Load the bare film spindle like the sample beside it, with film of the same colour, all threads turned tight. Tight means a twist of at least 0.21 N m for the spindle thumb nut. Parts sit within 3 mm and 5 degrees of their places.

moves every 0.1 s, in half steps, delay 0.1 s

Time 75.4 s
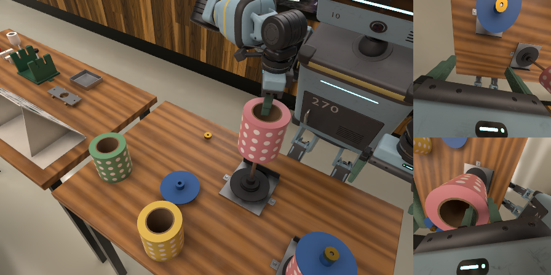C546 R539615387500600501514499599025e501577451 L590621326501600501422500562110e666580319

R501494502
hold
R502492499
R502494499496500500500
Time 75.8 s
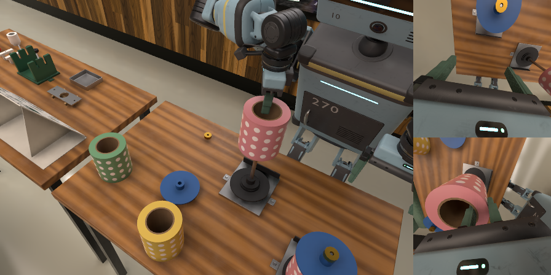C546 R539615388500600501514499599025e501577453 L590620326501600501422500562110e666580319

hold
R500498500496500500500
R501508502494500501500
R501526502
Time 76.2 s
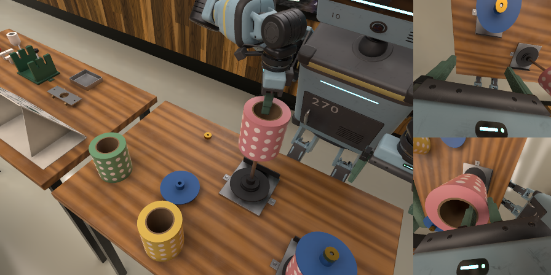C546 R539616388500600500514500599025e500578453 L590620326501600501422500562110e666580319

R501548502
R501568502e486526503
R503584501e484534500
R500592500e485538497
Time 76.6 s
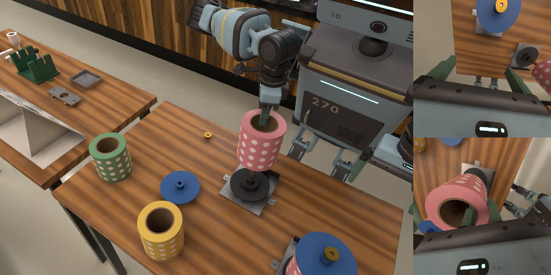C546 R539629389500600499514501599025e498582453 L590620326501600501422500562110e666580319

R500594500e485540497
R500586500496500500500e490536494
R503572501e491532496
R501552502e496526493
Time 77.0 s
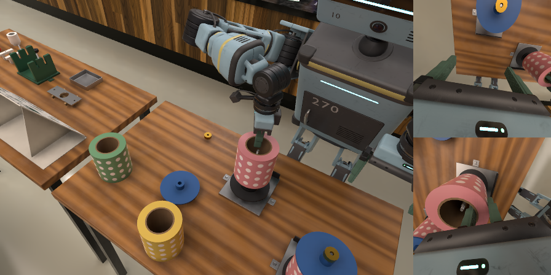C546 R539650388500600499514501599025e494591452 L590621326501600501422500562110e666580319

R500532500e496518497
R500514500e501508497
Re501500502
R501496502
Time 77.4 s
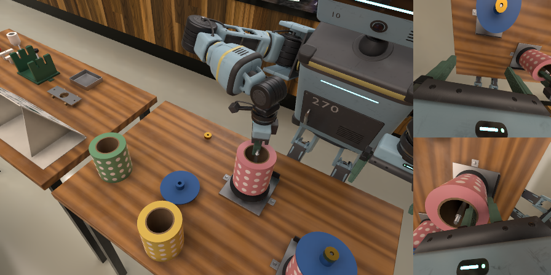C546 R539658389500600499514501599025e493596451 L590621326501600501422500562110e666579319

hold
hold
R502496499499500503500
R502500499
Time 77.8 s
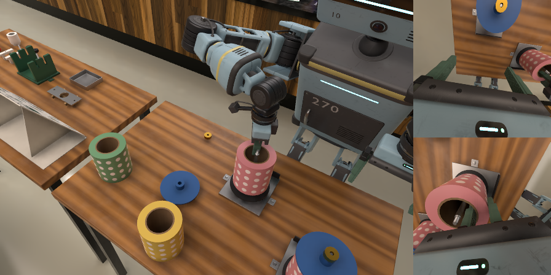C546 R539658389500600499514501599025e493596451 L590620326501600501422500562110e666579319

R502506499
R502510499
R500512500
R500510500
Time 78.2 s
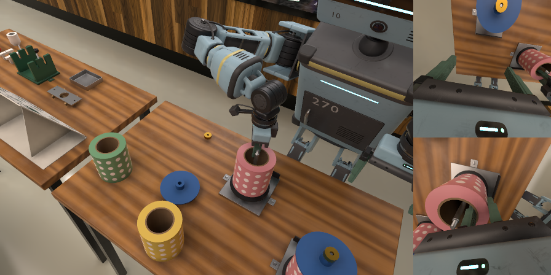C546 R539661389500600500514500599025e493597450 L590621326501600501422500562110e666579319

R502506499
R502502499
hold
R500498500
hold
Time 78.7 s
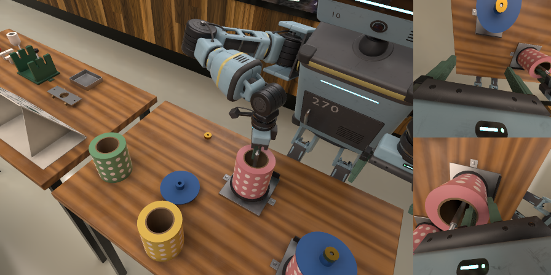C546 R539663389499600499514501599025e493598450 L590621326501600501422500562110e666579319

hold
R500504500500500500511
hold
hold
hold
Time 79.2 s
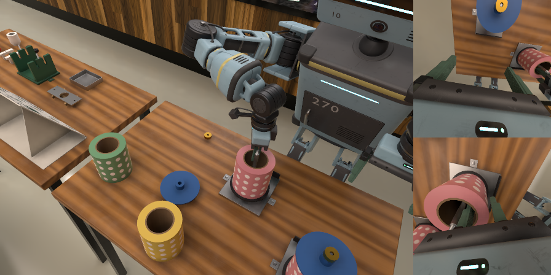C546 R539663389500600500514500599036e493599449 L590621326501600501422500562110e666579319

R500494500
R500484500
R500464500e508474502
R500442500
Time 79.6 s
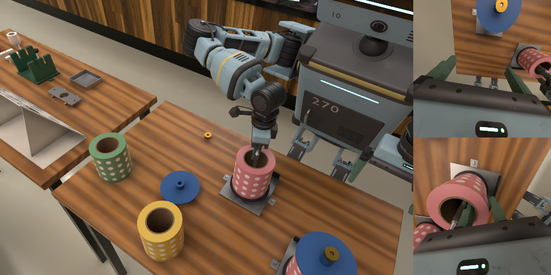C546 R539661389500600499514501599036e493598450 L590621326501600501422500562110e666580319

R500422500
R500408500
R497416499502498499500
R489434497502496499500
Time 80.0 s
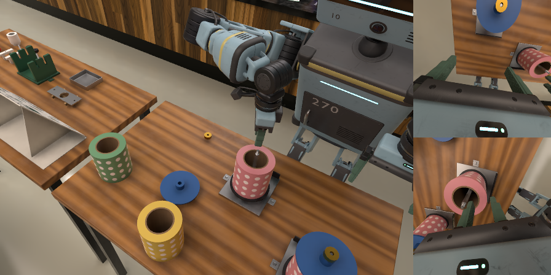C546 R539643389499600499514501599036e495590452 L590620326500600501422500562110e666580319

R469460494500494500500
R444482489500494500500e496498518
R423496484500494500500
R407504479500492500500
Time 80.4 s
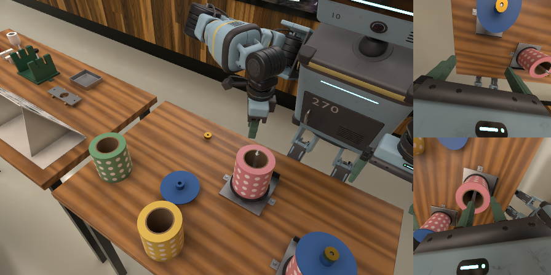C546 R531636387500600500509500600036e495588455 L590620326500600501422500562110e666580319

R400516479501490502529
R401528480501490502500
R409546483500490500500
R419562484500490500500
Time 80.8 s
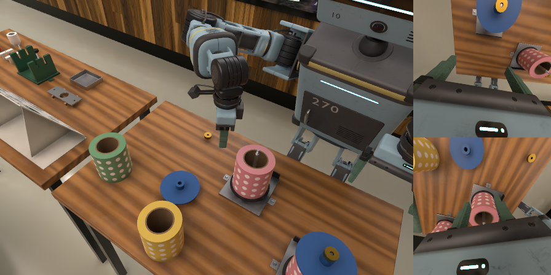C546 R507642382500600500501500600065e492595457 L590621326501600501422500562110e666580319

R426576485499492503500e492532498
R435580485499492503500e496534493
R438582486498490501500e494536489
R438586486500490500500
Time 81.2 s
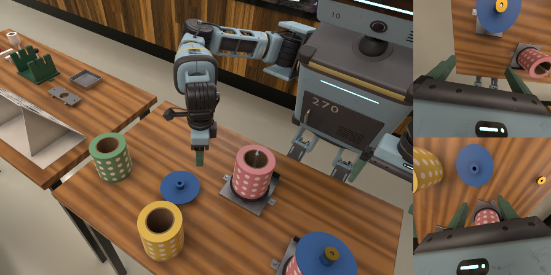C546 R494657379500600500495500600065e491601456 L590621326500600501422500562110e666580319

R441578487500492500500
R450570491500494500500
R460552492499494503500
R475534495
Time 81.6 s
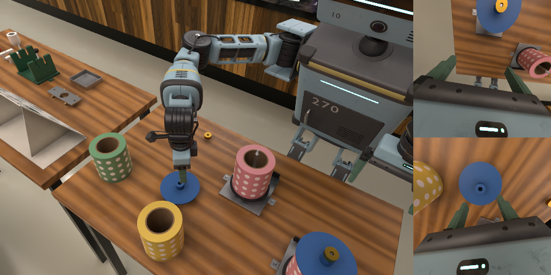C546 R482673376501600500490500599065e490609453 L590621326501600501422500562110e666580319

R486518496498498501500
hold
hold
hold
R502508499
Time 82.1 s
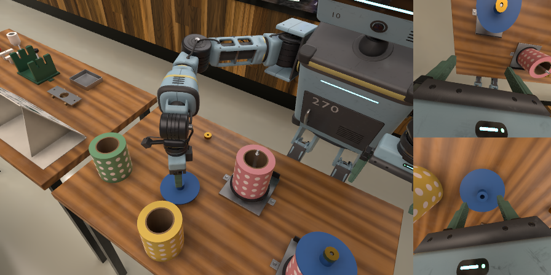C546 R479676376500600500488500599065e490612452 L590620326501600501422500562110e666580319

R502518499
R503532501
R503542501500500500481
R504544500
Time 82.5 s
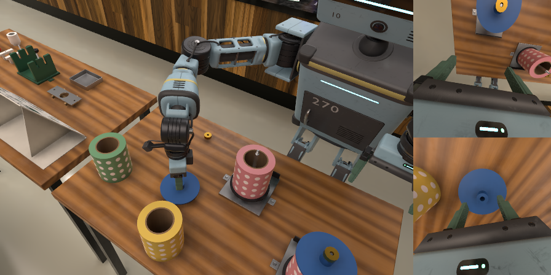C546 R480681376500600500488500599065e490614451 L590620326501600501422500562110e666580319

R502538499
R500528500
R500520500
R500510500
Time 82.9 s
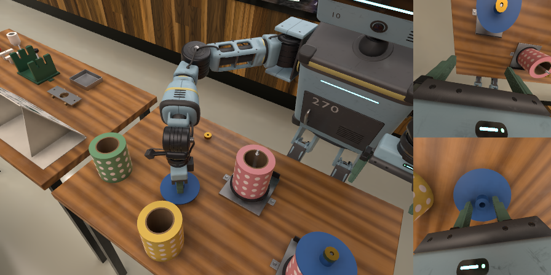C546 R480689375500600500488500599046e490617451 L590620326501600501422500562110e666580319

hold
hold
R500500500500500500479
hold
hold
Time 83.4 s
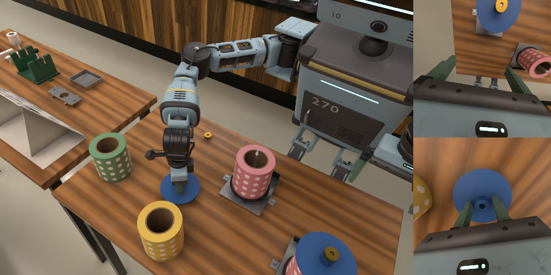C546 R480690375500600500488500599045e490618450 L590620326501600501422500562110e666580319

hold
R502498499
R502490499
R502478499500500500494
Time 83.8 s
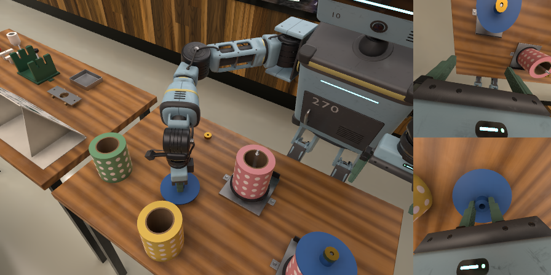C546 R480690375500600500488500599029e490618450 L590620326501600501422500562110e666580319

R505460502500498500500e499474507
R514442504
R526426506500494500500
R537418510502490499500
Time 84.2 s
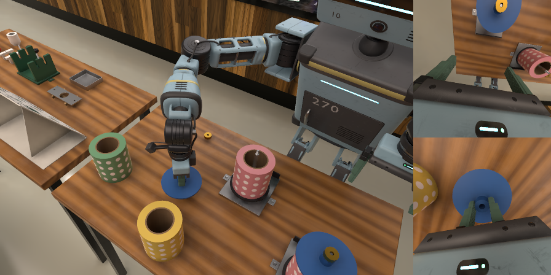C546 R482680376500600500486500599029e490613452 L590620326501600501422500562110e666579319

R541414510500490500500
R543412509499490498500
R544412510501488497500
R546412509502488499500e506458506
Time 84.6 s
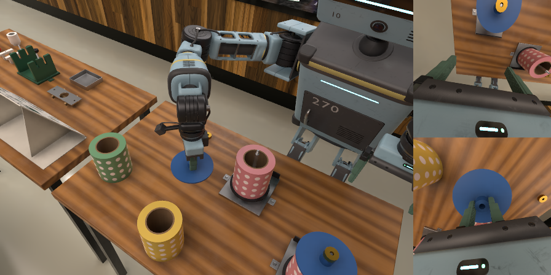C546 R493658379500600499477501597029e490604456 L590620326501600501422500562110e666579319

R551420511500490500500e507460505
R559424513500490500500e507462510
R568434516500488500500e508466502
R575448517502488499500e507474501
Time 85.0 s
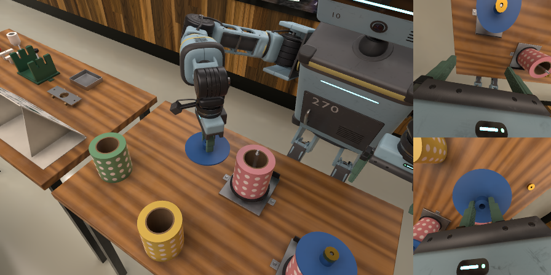C546 R503644381500600499470501595029e491597457 L590620326500600501422500562110e666579319

R569458515500490500500e507476501
R558470514500492500500e506482499
R541478510e505486497
R525486505501498497500e504490498
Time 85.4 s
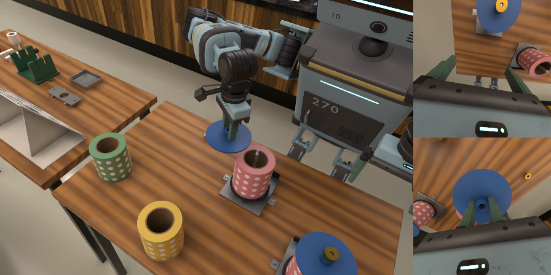C546 R517635385499600500463500593029e493592457 L590621326501600501422500562110e666580319

hold
hold
R500500500
hold
R502500499
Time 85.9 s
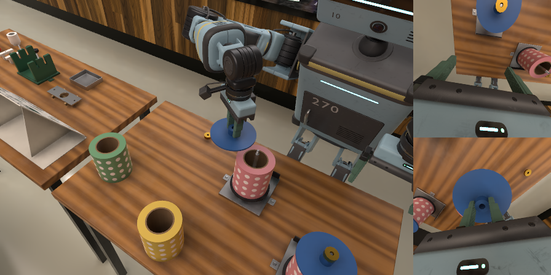C546 R519634385501600500463500593029e493591457 L590621326501600501422500562110e666580319

R509502495
R520502491
R539504484
R556506477499500503500
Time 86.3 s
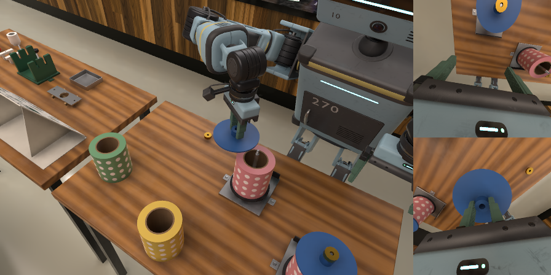C546 R524635383501600500463500593029e494590454 L590620326501600501422500562110e666580319

R563508473
R561506474
R544506481
R528504489e510492481
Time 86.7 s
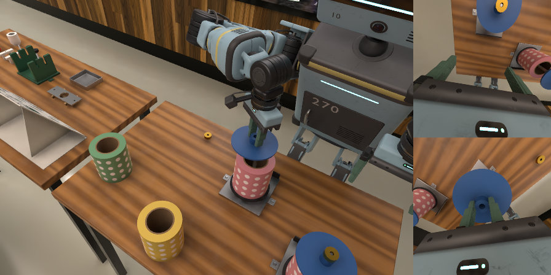C546 R536636378499600500463500593029e497589446 L590620326501600501422500562110e666580319

R512510496e505494493
R504516498
R500522500
R498524501
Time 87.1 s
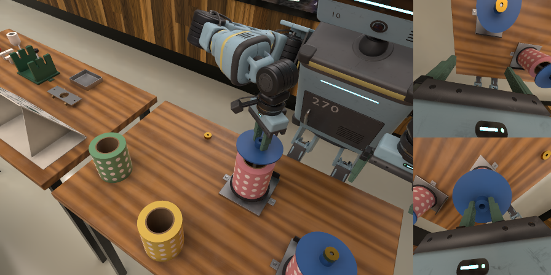C546 R538639377499600500463500593029e498588443 L590620326501600501422500562110e666579319

R498524501
R500522500
R500512500
hold
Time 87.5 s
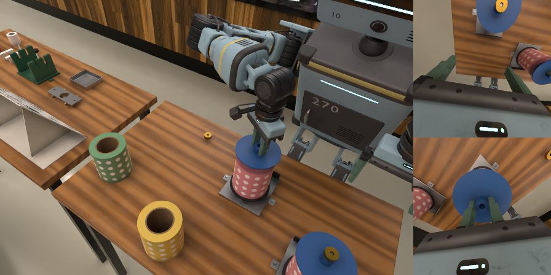C546 R538644377499600500463500593029e497591443 L590620326501600501422500562110e666580319

hold
R500510500
R498522501
R499528503
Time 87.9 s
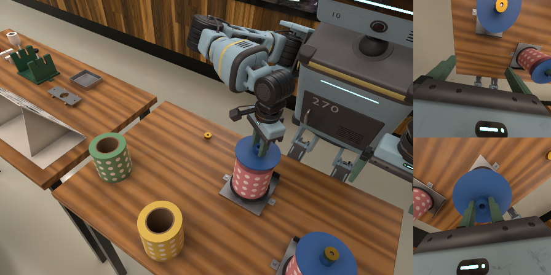C546 R538646377499600500463500593029e497592443 L590620326500600501422500562110e666579319

R498528501
R498526501
R501520502
R501512502
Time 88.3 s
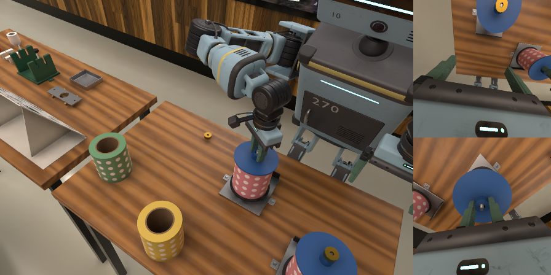C546 R538652377500600499463500593029e496595443 L590620326500600501422500562110e666580319

hold
hold
R499504503500498500517
hold
R500502500500500500500
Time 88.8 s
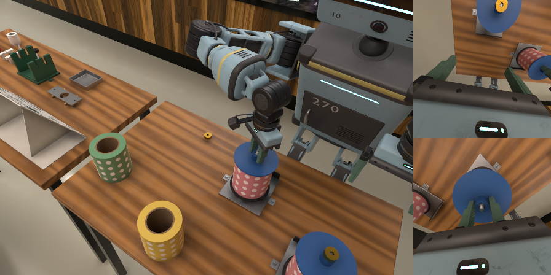C546 R538653378499600500463500593039e496595443 L590621326501600501422500562110e666580319

hold
R500492500
R500482500
R500462500
